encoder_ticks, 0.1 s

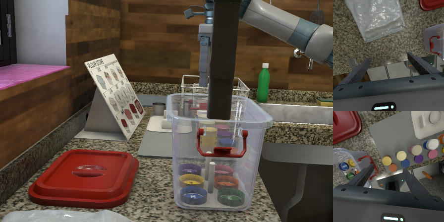R joints 115 29 -93 113 -67 90 -74, 501 -88 238, 0 0 -100, -39 -92 0, 100. L joints 148 72 -125 95 -72 109 -159, 480 555 310, 0 0 -100, 0 -100 0, 128. Torso joints 630. Base. Camera 485 1005 392, 13 -96 -23, -99 -14 4
3352,2381,987,3332,1285,3068,1202,100,3728,2863,628,3127,1231,3290,239,128,630,0,0,2048

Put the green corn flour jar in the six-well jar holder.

3319,2447,944,3382,1229,3036,1273,100,3728,2863,628,3126,1231,3289,238,128,630,0,0,2048
